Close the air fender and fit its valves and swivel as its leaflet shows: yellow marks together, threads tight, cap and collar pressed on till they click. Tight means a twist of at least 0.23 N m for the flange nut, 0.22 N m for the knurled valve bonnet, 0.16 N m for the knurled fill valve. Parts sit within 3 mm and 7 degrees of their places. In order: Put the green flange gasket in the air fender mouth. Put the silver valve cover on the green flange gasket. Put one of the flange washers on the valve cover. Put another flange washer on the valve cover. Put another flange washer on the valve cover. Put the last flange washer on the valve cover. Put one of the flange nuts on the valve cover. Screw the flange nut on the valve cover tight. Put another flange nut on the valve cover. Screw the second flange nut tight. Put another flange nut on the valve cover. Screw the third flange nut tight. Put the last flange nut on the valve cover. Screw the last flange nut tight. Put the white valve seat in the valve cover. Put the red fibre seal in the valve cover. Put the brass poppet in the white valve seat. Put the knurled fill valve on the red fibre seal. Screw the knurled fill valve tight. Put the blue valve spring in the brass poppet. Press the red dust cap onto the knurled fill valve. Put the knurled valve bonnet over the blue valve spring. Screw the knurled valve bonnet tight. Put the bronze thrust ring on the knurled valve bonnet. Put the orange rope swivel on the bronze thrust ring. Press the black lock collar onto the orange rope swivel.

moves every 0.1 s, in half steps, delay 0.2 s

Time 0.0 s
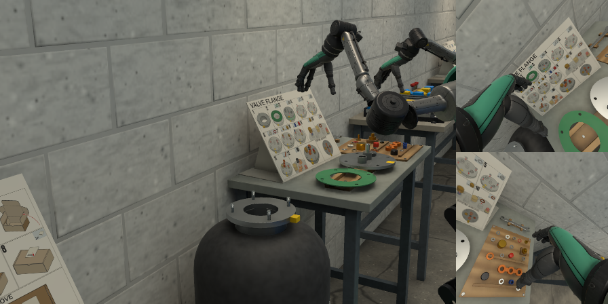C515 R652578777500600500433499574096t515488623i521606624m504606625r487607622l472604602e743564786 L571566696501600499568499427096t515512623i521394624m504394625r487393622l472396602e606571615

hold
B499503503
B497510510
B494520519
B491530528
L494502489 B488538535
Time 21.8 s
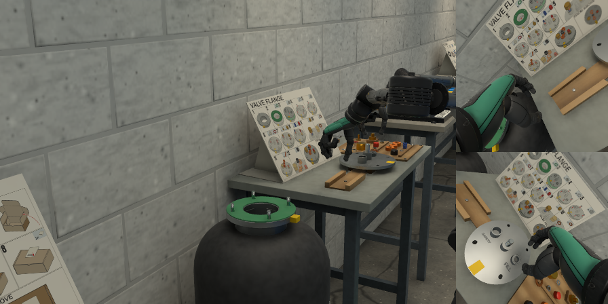C515 R628611738500600500402500518043t515518624i524576626m507577625r490540566l479539560e734574755 L582613661499600500577501436044t515482624i523424625m506424625r490460566l479461560e602550558

L557500601502538498500e481490586
L557498603502538498500e484490591
L557498603500538500500
L557498603500540500500
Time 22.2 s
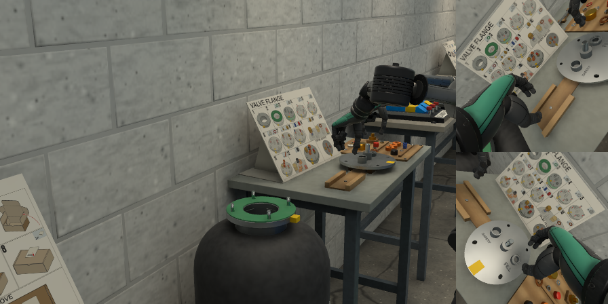C515 R628611738500600500402500518043t515518624i524576626m507577625r490540566l479539560e734574755 L594613682500600500556500417044t515482624i523424625m506424625r490460566l479461560e597547576

L555500601502540500500
L551498592502536498500e506506585
L545498580502530498500e509506575
L531498559502522500500e509504555
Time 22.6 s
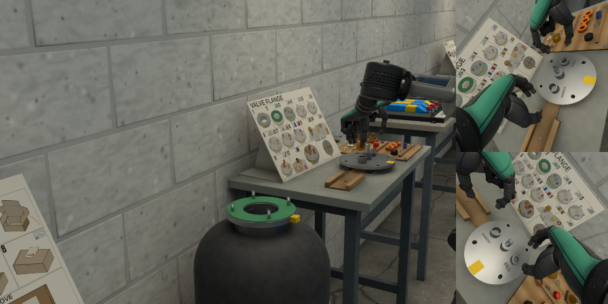C515 R628611738500600500402500518043t515518624i524576626m507577625r490540566l479539560e734574755 L607613703499600500530500405044t515482624i523424625m506424625r490460566l479461560e596547596

L519498536502514500500
L509500518
L504498509502504500500
L501498504
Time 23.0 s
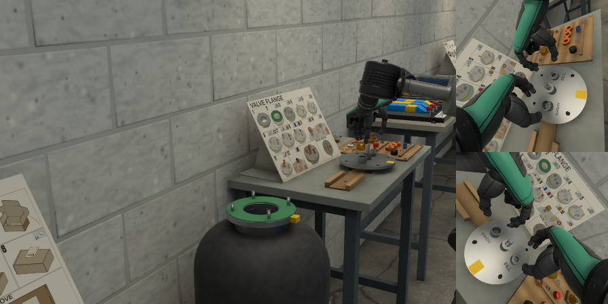C515 R628611738500600500402500518043t515518624i524576626m507577625r490540566l479539560e734573755 L613613714500600500516500401044t515482624i523424625m506424625r490460566l479461560e599547608

L502500502
hold
hold
L500498500
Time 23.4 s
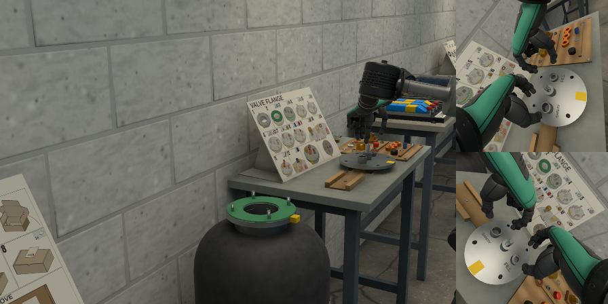C515 R628611738500600500402500518043t515518624i524576626m507577625r490540566l479539560e734574755 L613613715500600500515500401044t515482624i523424625m506424625r490460566l479461560e599548609

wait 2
R500520500 L498518500498500500500
R500542500 L498540500
R500560500 L498556500498500498500
R498562500 L498560500
R500560498 L498556498e500520510
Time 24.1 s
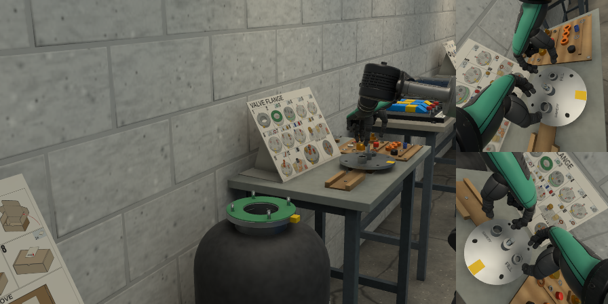C515 R628615738500600500402500518043t515518624i524576626m507577625r490540566l479539560e735575755 L613616715500600500515500401044t515482624i523424625m506424625r490460566l479461560e599550610

R500550498 L500546498e500516508
R502538498 L500534500
R502528500 L502528500
R500516500
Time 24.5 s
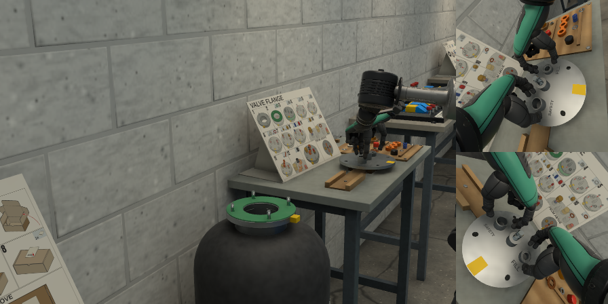C515 R628627738500600500402500518043t515518624i524576626m507577625r490540566l479539560e735578754 L613628715500600499515499401044t515482624i523424625m506424625r490460566l479461560e598554611

L500506498
L500500498
hold
Rt500503500i500497500m500497500 Lt500496500i500503500m500503500
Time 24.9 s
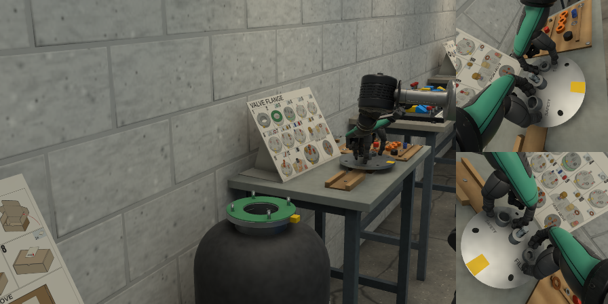C515 R628631738500600500402500518043t515518624i523575626m507576625r490540566l479539560e735579754 L613631715500600499515499401044t515482624i523424625m506424625r490460566l479461560e598557612

Rt500506500i500495500m500495500 Lt500494500i500505500m500505500
Lm500505500
Rt500505500i500494500m500495500 Lt500495500i500505500m500505500
Rt500505500i500494500m500495500 Lt500496500i500505500m500505500
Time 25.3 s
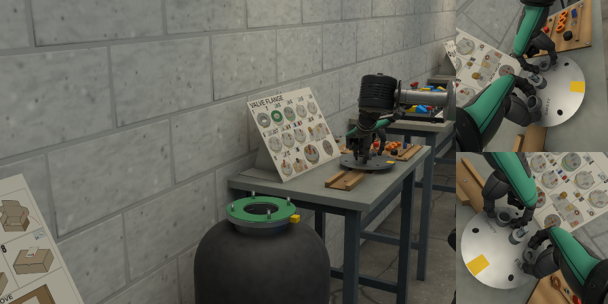C515 R628631738500600500402500518037t515521624i523573626m507573625r490540566l479539560e735579754 L613632715500600499515499401036t515478624i523427625m506427625r490460566l479461560e598557612

Ri500494500m500495500 Lt500496500i500505500m500505500
Rt500505500i500494500m500495500 Lt500501500i500505500m500505500
Rt499500500m500495500 Li500505500m500505500
Rt500508498i500495499m499496499r500500499 Lt501492498i500503499m500503499r500500499
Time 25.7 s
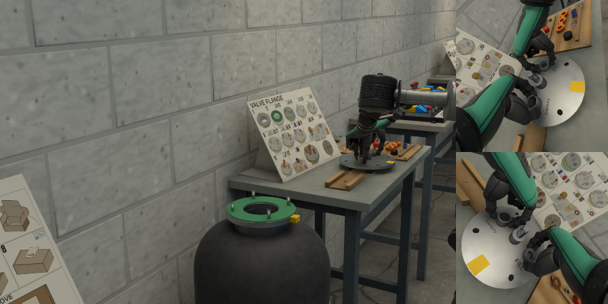C515 R628631738500600500402500518027t515525625i524567626m507567626r490540566l479539560e735579754 L613631715500600499515499401028t515475625i524433626m506433626r490460566l479461560e598557612

Rt502523493i498489496m499491496r500500497l500500498 Lt502476493i499510497m500509496r500500497l500500498
Rt504536485i497483493m499485492 Lt504464486i498516494m499515492
Rt504538483i497481493m499484492r500500497l500500497 Lt504463485i497518494m499517492r500500497l501500497
Rt504538484i498480493m499483492r500500497 Lt504464485i497519493m499518492r500500497l501499497
Rt504537484r500500497l501501498
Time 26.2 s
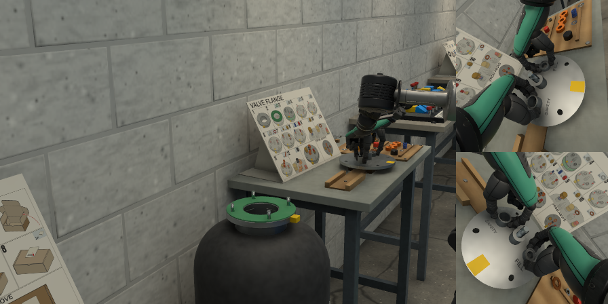C515 R628631738500600500402500518023t515527624i523565625m506565625r490540564l479540558e735579754 L613632715500600499515499401023t516473624i524434625m506435625r490460564l479461558e598557612

Rr500500497l501501498 Lr500500497l500500498
Rr500500497l501501498 Lr500500497l500500498
hold
Rr500501497l500500498 Lt503464484r499499497l500499498
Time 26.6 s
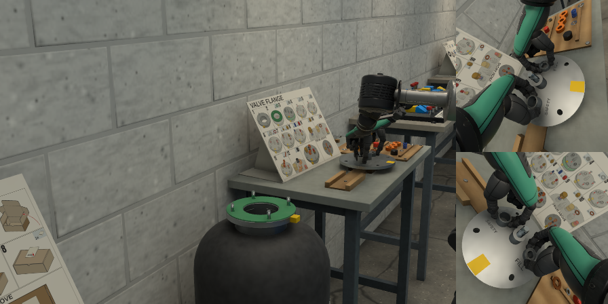C515 R628631738500600500402500518021t515528624i526563625m504565625r490540560l479540555e735579754 L613632715500600499515499401023t515472624i524435625m505435625r491460560l479460555e598557612

hold
Ri495482493l500500498
Lr500499499l500499498
Rr499501499l500501498 L500500502
hold
Lr500499499
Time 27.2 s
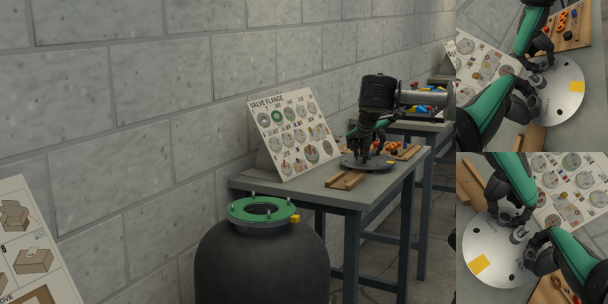C515 R628631738500600500402500518021t515528624i524564625m504565625r490541557l479541552e735579754 L613632715500600499515499401023t515472624i524435625m505435625r490459557l478459552e598557612

Ri497481493r500501499 L497500504
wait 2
R500494502 L500494502
R500490502 L500488502
R500484502 L500482502
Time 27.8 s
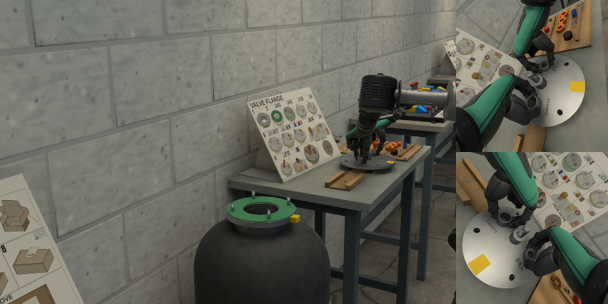C515 R628631738500600500402500518021t515528624i525564625m504565625r490542556l478542551e735579754 L613632715500600499515499401023t515473624i524435625m505435625r490458556l478458551e598557612

R500476502 L500476502
R501464496 L500464498
R500452490 L500452490
R498450471i496479492m501482492 L499442473
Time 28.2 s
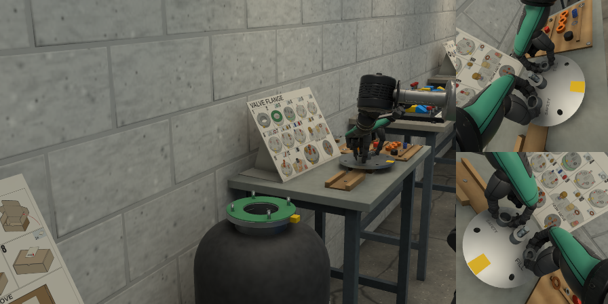C515 R628630739500600500402500518021t515529624i525564625m504565625r490543556l478542551e735579754 L613631715501600499515499401023t515472624i524434625m505435625r490458556l478458551e598556612

R493448454 L495448454e493472456
R490460439 L490462439e491474441
R487470430500500500500 L487474430500502500500e492482435
R488478426 L488480428e494490429
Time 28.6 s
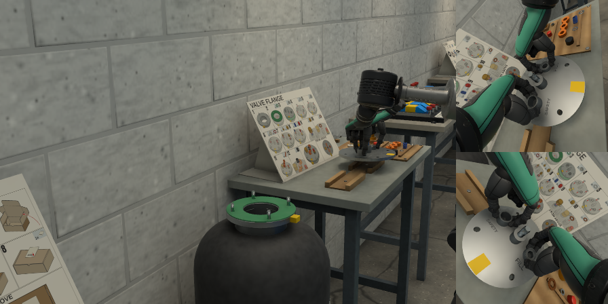C515 R627623734500600500402500518021t515529624i525564625m504565625r490543556l478542551e733578754 L612623711501600499515499401022t515472624i524434625m505435625r490458556l478458551e597552606

R488480426 L490480429e497494432
R488480426 L490480429e500492427
R490478429 L490478429e504494427
R490478429 L492480429e508498430
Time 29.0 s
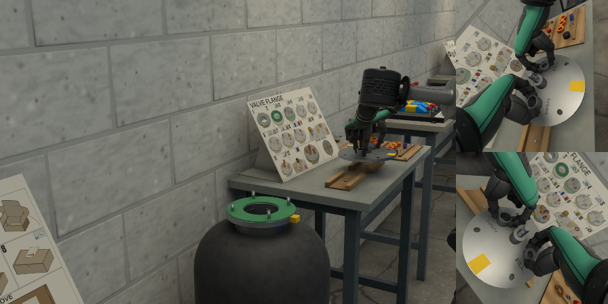C515 R624620720500600500402500518021t515529624i525564625m504565625r490543556l478542551e724580754 L608620697501600499514499401022t515472624i524434625m505435625r490458556l478458551e596550592

R489480433 L491480433e511498435
R493482445 L494484448e510500449
R497484463 L497486465e507502463
R500486480 L502488480e506496481
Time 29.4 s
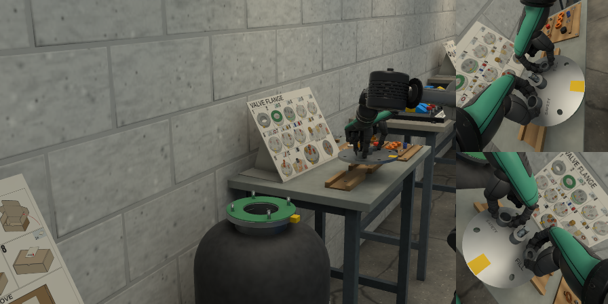C515 R621617706500600500402500518021t515529624i525564625m504565625r490543556l478542551e713583752 L606618683501600499514499401022t515472624i524434625m505435625r490458556l478458551e597550577

R500488488 L502488490
L503486495
hold
R503490495
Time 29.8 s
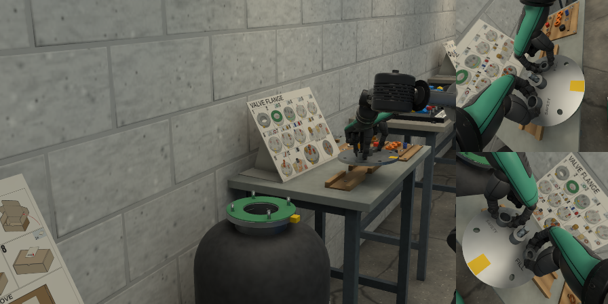C515 R620616701500600500402500518021t515529624i525564625m504565625r490543556l478542551e709584751 L604617678501600499514499401022t515472624i524434625m505435625r490458556l478458551e598550571

R503490496 L502490498
hold
Rt503536484i495479491m501482491
hold
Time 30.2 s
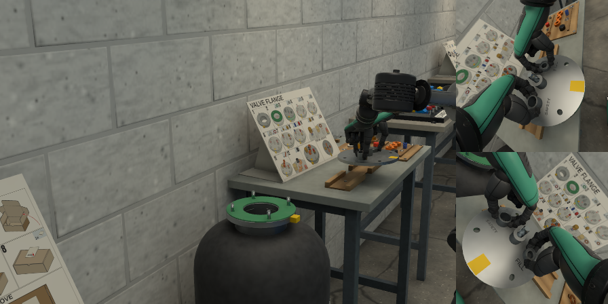C515 R620617700500600500402500518021t515529624i525564625m504565625r490543556l478542551e708584751 L604617677501600499514499401022t515472624i524434625m505435625r490458556l478458551e598550571

hold
hold
hold
R505488497 L505490497
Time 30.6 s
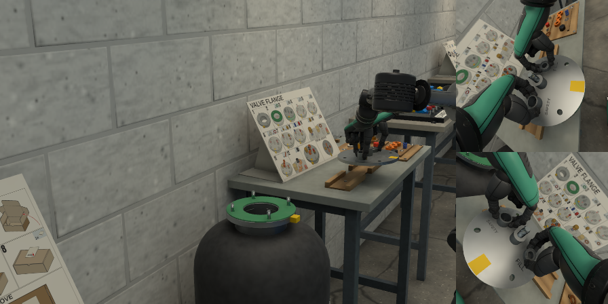C515 R620617700500600500402500518022t514528624i522564625m504565625r490543556l478542551e708584751 L604617677501600499514499401022t515472624i524434625m505435625r490458556l478458551e598550571

R507488497 L507488495
L507488493
Lt502465485i497520493r500499500
hold
hold
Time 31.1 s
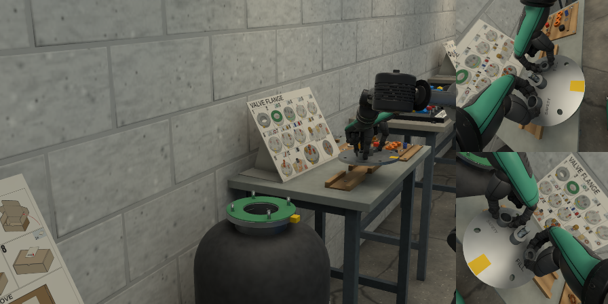C515 R620617700500600500402500518022t514528624i522564625m504565625r490543556l478542551e708584751 L605617677501600499514499401022t515472624i524434625m505435625r490458556l478458551e598550570

B500501500
B501505500
B502513500
R501488496 B503522500
Li496521492 B503531500
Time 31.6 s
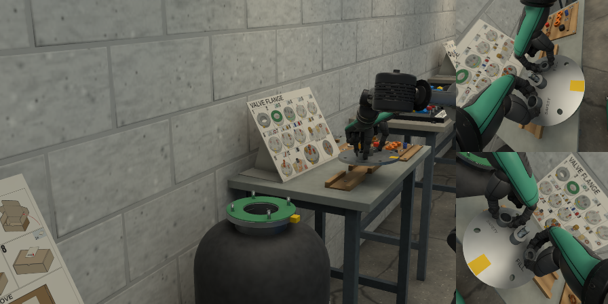C515 R620617700500600500402500518022t514528624i522564625m504565625r490543556l478542551e708584750 L605617677501600499514499401022t515472624i525434625m505435625r490457556l478458551e598550570

B505539500
B506546500
B507552499
B507558499
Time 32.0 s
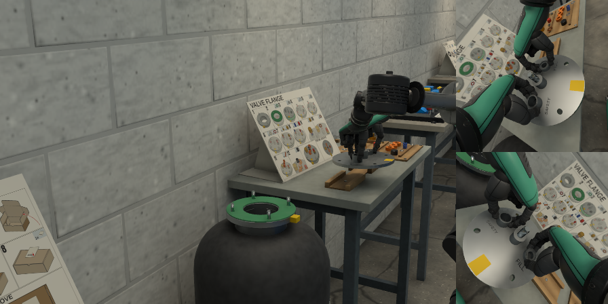C515 R612616690500600500402500518022t514528624i522564625m504565625r490543556l478542551e700584741 L597617667501600499514499401022t515472624i524434625m505435625r490457556l478458551e590550560

B508562500
L501490494 B508566500
B508569500
B509571499
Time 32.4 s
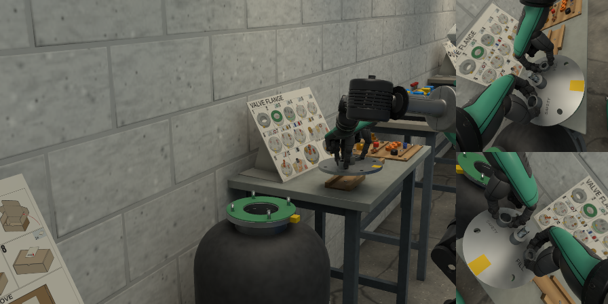C515 R597616672500600500402500518022t514528624i522564625m504565625r490543556l478542551e686584723 L582617649501600499514499401022t515472624i524434625m505435625r490457556l478458551e575550542

B509571500
B509570500
B508568500
B508564499
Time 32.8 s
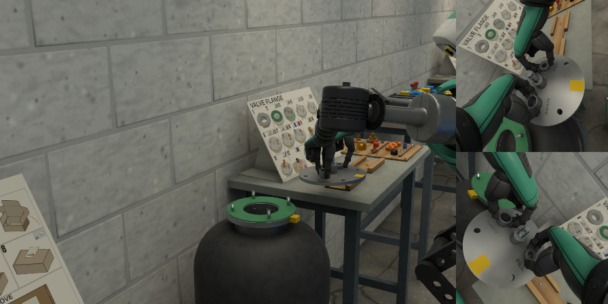C515 R579616650500600500402500518022t514528624i522564625m504565625r490543556l478542551e667584700 L564617626501600499514499401022t515472624i524434625m505435625r490457556l478458551e557550520

B507560499
B507556500
B506550500
B506543500
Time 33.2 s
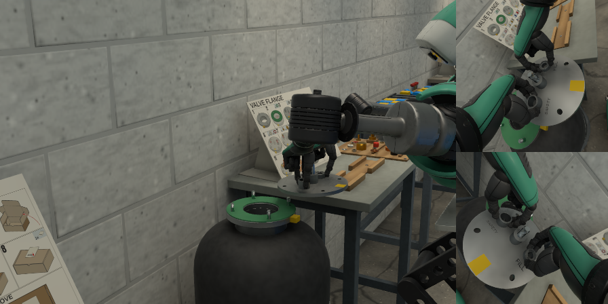C515 R562616628500600500402500518022t514528624i522564625m504565625r490543556l478542551e650584679 L546617605501600499514499401022t515472624i524434625m505435625r490457556l478458551e539550499

B505535500
B504527500
B502518499
B501510499
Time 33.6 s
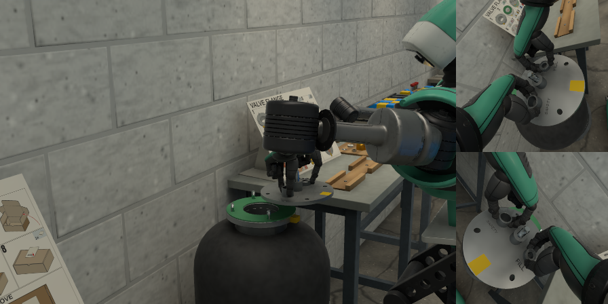C515 R549616614500600500402500518022t514528624i522564625m504565625r490543556l478542551e638584665 L534617591501600499514499401022t515472624i524434625m505435625r490457556l478458551e528550485

hold
Rt503536485i498479492
hold
hold
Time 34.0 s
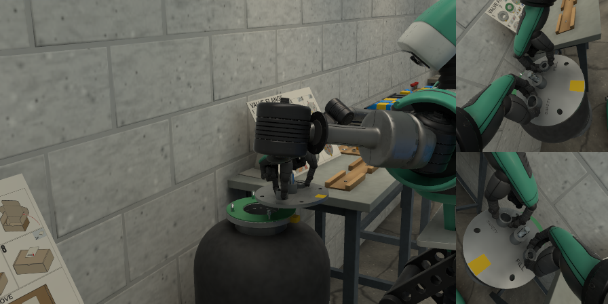C515 R547616610500600500402500518022t514528624i522564625m504565625r490543556l478542551e635584661 L531617587501600499514499401022t515472624i524434625m505435625r490457556l478458551e524550481

Lt501466485
hold
hold
hold
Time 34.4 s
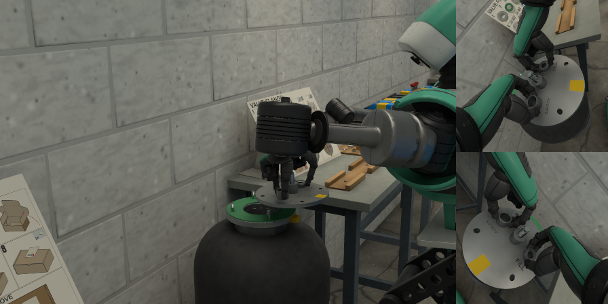C515 R547616611500600500402500518021t514528624i523564625m504565625r490543556l478542551e636584661 L532617587501600499514499401022t515472624i524434625m505435625r490457556l478458551e524550481

R486492509 L486492509
R463496521502500502500 L465494522502500502500
R445498532503500505500 L445498532503500505500
R436500536503500505500 L436502536503500505500
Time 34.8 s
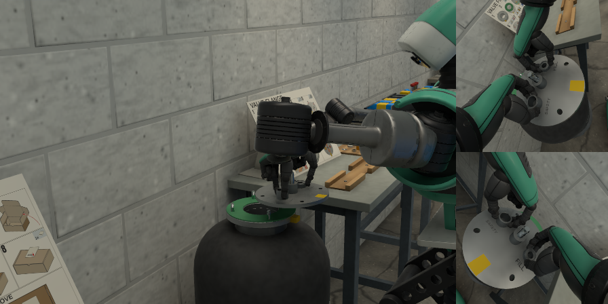C515 R546617611500600500402500518021t514528624i523564625m504565625r490543556l478542551e635584661 L531617588501600499514499401022t515472624i524434625m505435625r490457556l478458551e524550482

R440502535503500505500 L440502535503500505500e493504537
R449502531 L449502531e494506531
R465500522501500504500 L465500522e495508524
R479496512 L477496514e497506516
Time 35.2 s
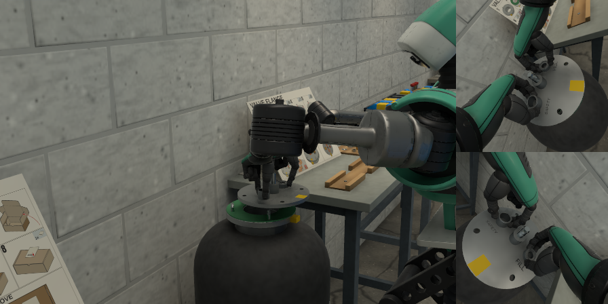C515 R533619619498600502402498519021t514528624i523564625m504565625r490543556l478542551e630585659 L518620596499600500514500401022t515472624i524434625m505435625r490457556l478458551e522552488

R491494506 L489494506e498502508
R496492501 L496492501502500502500e499500504
Le502494502
R502488498 L502488498
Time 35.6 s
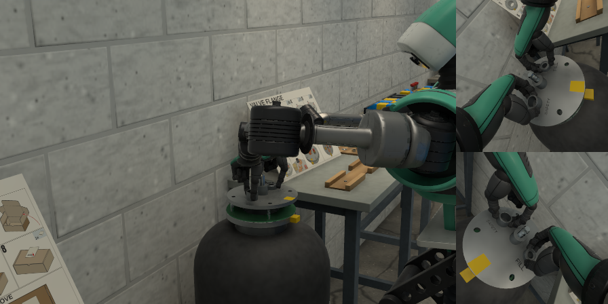C515 R527621623497600502402497518021t514528624i523564625m504565625r490543556l478542551e627586658 L512622599498600501514501401022t515472624i524434625m505435625r490457556l478458551e522554493

hold
hold
hold
hold
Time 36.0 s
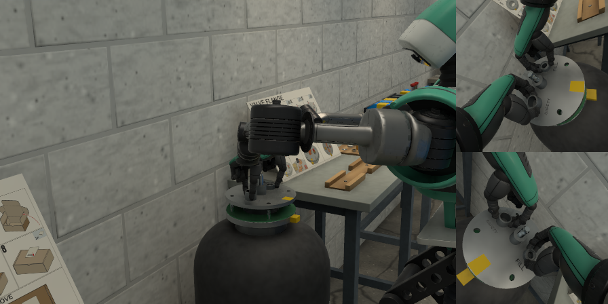C515 R526622623497600502402497519021t514528624i523564625m504565625r490543556l478542551e627585657 L511622600498600501514501401022t515472624i524434625m505435625r490457556l478458551e522553493

hold
hold
hold
hold
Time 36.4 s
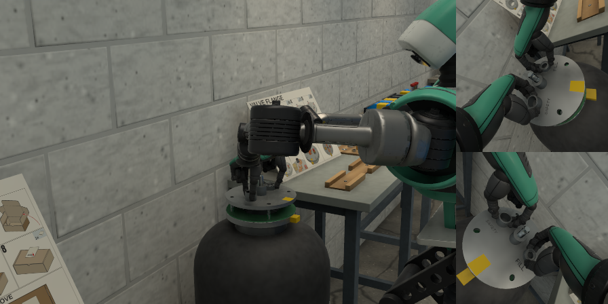C515 R526622623497600502402497519021t514528624i523564625m504565625r490543556l478542551e627585657 L511622600498600501514501401022t515472624i524434625m505435625r490457556l478458551e522553493

hold
R505486497 L505486497
L505486497
hold
Lt501466485i497522491
hold
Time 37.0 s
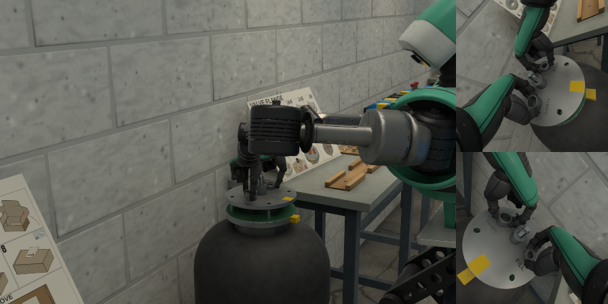C515 R526621623497600502402497519021t514528624i523564625m504565625r490543556l478542551e627585657 L511622600498600501514501401022t515472624i524434625m505435625r490457556l478458551e522553493

R502492498 L504492499
R502496498502498500500 L504498499502500500500
R502502498 L505502497
R503502496 L505504497
R505502497 L505502497
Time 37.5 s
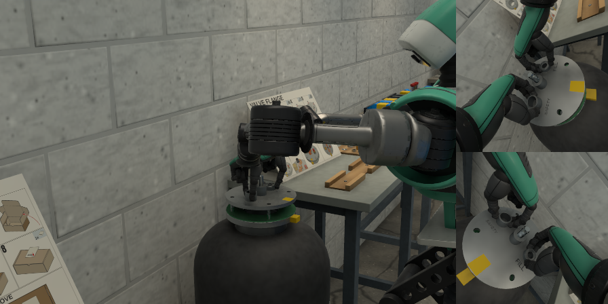C515 R526622623497600502402497518021t514528624i523564625m504565625r490543556l478542551e627585657 L511623600498600501514502401022t514472624i524434625m505435625r490457556l478458551e522554493

R504500499 L504500499
R504498499 L504496499
hold
L505490497
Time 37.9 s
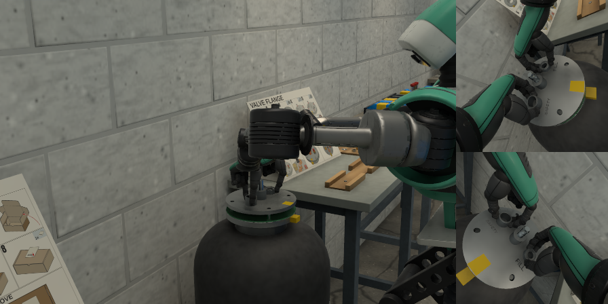C515 R526625623497600503402497518021t514528624i523564625m504565625r490543556l478542551e628586657 L511626600498600502515502401022t514472624i524434625m505435625r490457556l478458551e522555493

hold
hold
R505496497 L505496497
R505506497 L505506497
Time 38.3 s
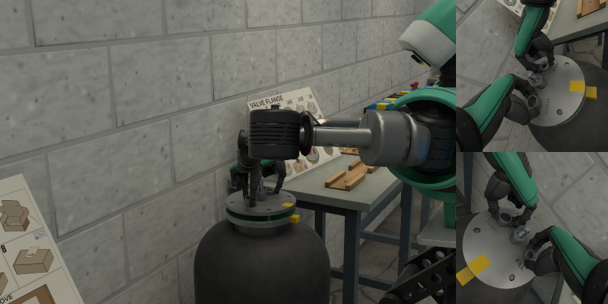C515 R526626623497600503402497518021t514528624i523564625m504565625r490543556l478542551e628586657 L511627600498600502515502401022t514472624i524434625m505435625r490457556l478458551e522555493

R505512497 L505512497
R504510499 L504508499
R504500499 L504500499
R505492497
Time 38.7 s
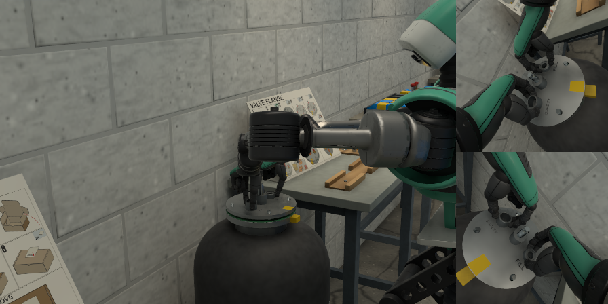C515 R526629623497600503402497518021t514528624i523564625m504565625r490543556l478542551e628587657 L511630600498600502515502401022t514472624i524434625m505435625r490457556l478458551e521557494

hold
hold
R503500496t501519494i498489496m501490496 L503500496t500482495i498511497m501510496
Rt501500500i500499500m500499500 Lt500499500i500500501m500501500
Rt500499500i500501500m500501500 L505500497t500501500i500499500m500499500
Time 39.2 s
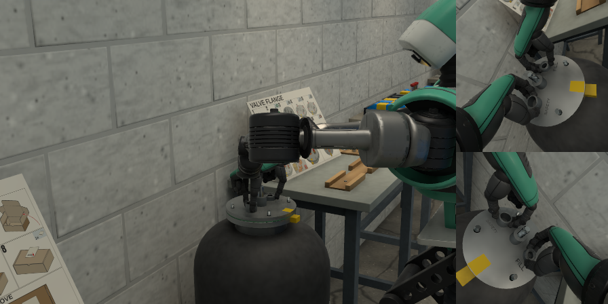C515 R526630623497600503402496518021t514528624i523564625m504565625r490543556l478542551e628588657 L511631600498600502515502401022t514472624i524434625m505435625r490457556l478458551e521557494

Rt500498500i500501500m500501500 Lt500501500i500499500m499499500
Rt500498500i499502500m500501500 Lt500501499i500498499m500498499
Rt500498500i500503500m500502500 Lt500502499i500498499m500498499
Rt501491499i500509499m501508499r500500503l500499503 Lt500508500i500491500m501492500r500502503l500501503
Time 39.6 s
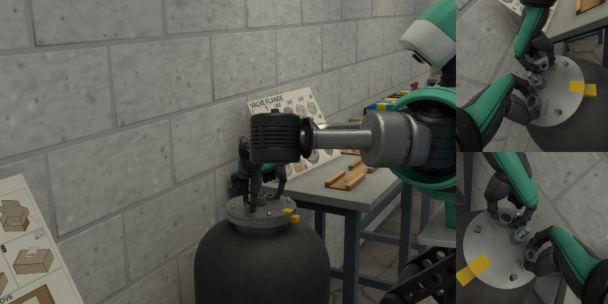C515 R526630623497600503402496518026t513526624i523566626m504568626r490543556l478542551e628588656 L511631600497600502514502401027t514474624i524432626m505432626r490457556l478458551e521558494

Rt502488500i500510500m502512499r500499504 Lt501509500i500491500m501490499r500503504
Rt502488500i500507500m502509499r500498507l501498506 Lt501506501i500494501m502491500r500501505l501502506
Rm501502500l500499504 Li500499500m501498500r500501503
Rm500498500r500500504l500500503 Ll500500503
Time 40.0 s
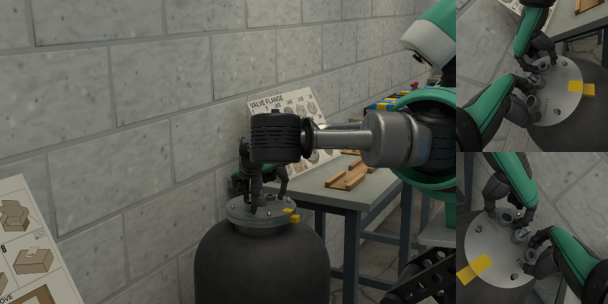C515 R526630623497600503402496518044t515517624i523576625m505577625r490542559l478541553e628588656 L512631599498600502514502401043t515482624i524424625m506424625r490459559l478459553e521558494

Rm500497500r500500502l500500502 Lr500500502l500500502
Rt500499500r500500502 Lr500500502l500500502
R502500500t501500500
Rt500501500r500500502l500500501 Lr500500502
Lr500500502l500500501
Rt499502500
